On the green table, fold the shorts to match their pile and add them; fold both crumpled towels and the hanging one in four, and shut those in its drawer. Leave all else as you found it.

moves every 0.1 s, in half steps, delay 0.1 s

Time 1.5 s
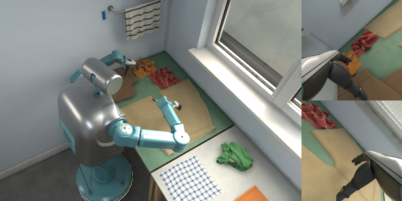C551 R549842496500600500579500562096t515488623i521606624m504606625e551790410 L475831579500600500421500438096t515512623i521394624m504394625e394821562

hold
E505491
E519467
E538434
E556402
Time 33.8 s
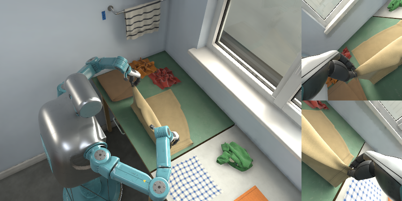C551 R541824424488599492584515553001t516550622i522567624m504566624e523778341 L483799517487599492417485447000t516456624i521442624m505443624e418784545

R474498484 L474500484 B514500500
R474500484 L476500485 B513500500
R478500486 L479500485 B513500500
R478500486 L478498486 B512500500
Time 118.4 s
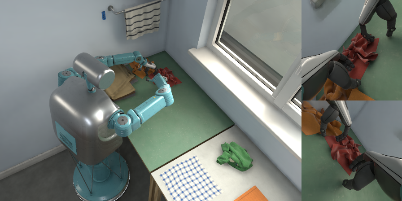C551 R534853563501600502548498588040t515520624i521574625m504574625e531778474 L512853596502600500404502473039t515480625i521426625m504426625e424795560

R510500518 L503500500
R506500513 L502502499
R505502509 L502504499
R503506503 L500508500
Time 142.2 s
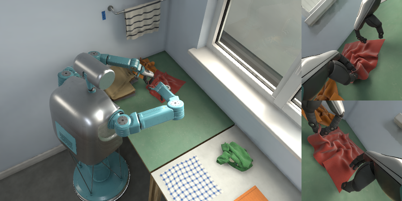C551 R538850537500600500552500585055t515512625i521581626m504581625e546775451 L508845565500600500404500474001t516462623i521447625m504445624e412792567

hold
R500502500
hold
hold
R500506500
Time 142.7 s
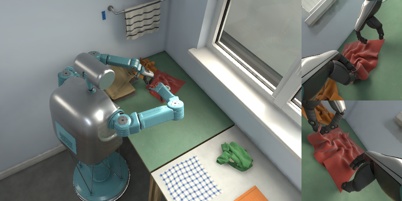C551 R538851537500600500552500585055t515512625i521581626m504581625e546776451 L508845565500600500404500474001t516462623i521447625m504445624e412792567

R501510502
R501512502e497500508
R501510502
R501510502
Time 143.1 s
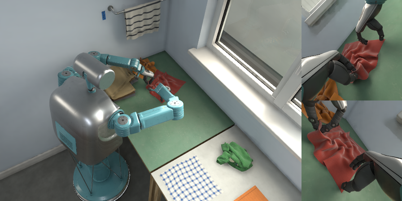C551 R538853538500600500552500585055t515512625i521581626m504581625e546776452 L508845565500600500404500474001t516462623i521447625m504445624e412792567

R501510502 L502500499
R501508502
hold
Rt501501500
Rt501502500
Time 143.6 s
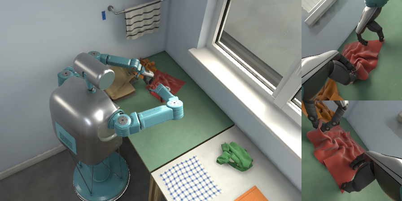C551 R539854538500600500552500585055t515511625i521581626m504581625e545777452 L508845565500600500404500474001t516462623i521447625m504445624e412792567

L500500500
Rt500505500i500495500m500496501
hold
Rt500505500i500495500m500495500
Rt500504500i500494500m500495500
Rt500505500i500494500m500495500
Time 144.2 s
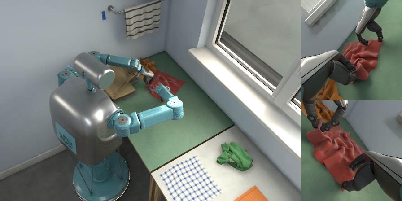C551 R539854538500600500552500585046t515515625i521575626m504576625e545777452 L508845565500600500404500474001t516462623i521447625m504445624e412792567

Ri500494500m500495500
Rt500505500i500494500m500495500
Rt501505500i500494500m500495500
Rt501506500i500494500m500495500
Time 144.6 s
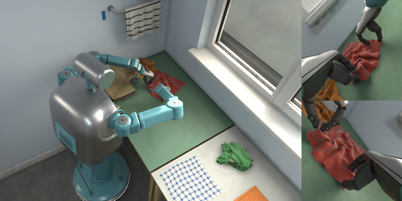C551 R538854538500600500552500585036t515518625i521568626m504570625e545776452 L508845565500600500404500474001t516462623i521447625m504445624e412792567

Rt500506500i500494500m500495500
Rt500506500i500494500m500495500
Rt500507499i500493499m500495500
Rt500507499i500493499m500495500
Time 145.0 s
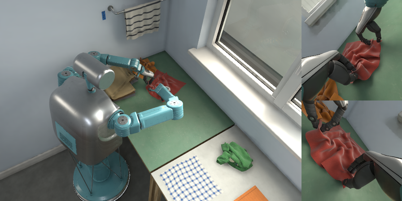C551 R538854538500600500552500585024t515523625i521560626m504564625e545776452 L508845565500600500404500474001t516462623i521447625m504445624e412792567

Rt500507500i500494500m500495500
Ri500495500m500495500
Rt500505500i500495500m500495500
Rt501507500i500494500m500495500
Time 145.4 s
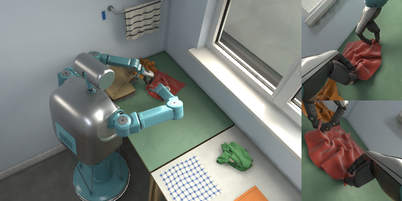C551 R538854538500600500552500585013t515528625i521554626m504558625e545776452 L508845565500600500404500474001t516462623i521447625m504445624e412792567

Rt501508499i500494499m500495500
Rt500508500i500494499m500495500
Rt500503500m500494500
Rt500502499m500494499
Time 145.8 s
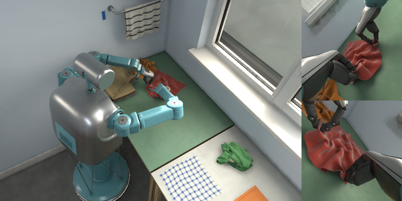C551 R538854538500600500552500585005t515532626i521550626m504553626e545776452 L508845565500600500404500474001t516462623i521447625m504445624e412792567

Ri500498499m500494499
Rt501511498i499497499m500498499
Rt502515497i499495498m500498498
Rt502518496i499493498m500498498
hold
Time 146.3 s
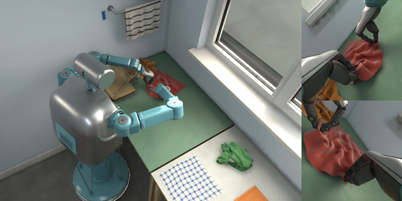C551 R539854538500600501552500585001t514534625i521549625m504551626e545776452 L508845565500600500404500474001t516462623i521447625m504445624e412792567

hold
Rm501495498
Rt502515496
hold
Ri499492497
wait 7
R499506498
hold
hold
hold
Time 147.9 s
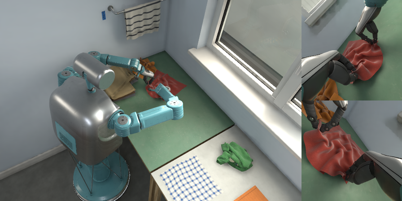C551 R539854538500600501552500585001t514535625i521548625m505552626e545776452 L508845565500600500404500474001t516462623i521447625m504445624e412792567

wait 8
R499504496
R499498496
R498492494m500494497
R499486493
R499480493t502515495
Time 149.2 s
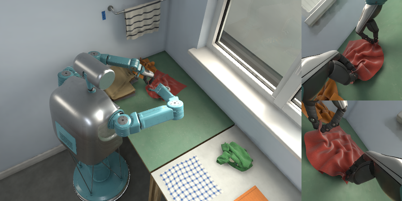C551 R538852537500600500552500585000t514535625i521548625m504552626e546775451 L508845565500600500404500474001t516462623i521447625m504445624e412792567

R499480493
R498482494
R499482493
R499480493
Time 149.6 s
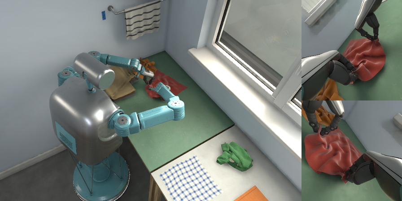C551 R538848536500600500552500585000t514535625i521548625m504551626e547773449 L508845565500600500404500474001t516462623i521447625m504445624e412792567

R498480494
R499486496
R499490496
hold
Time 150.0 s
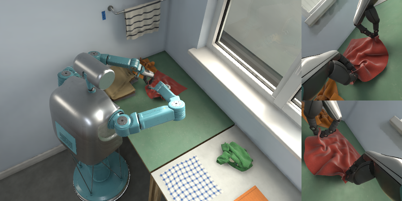C551 R538845535500600500552500585000t514535625i521548625m504551626e547772448 L508845565500600500404500474001t516462623i521447625m504445624e412792567

R500498500
hold
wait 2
R502490493502498499500 L496490495502494499500
R503478485503496497500 L495478491502490496500
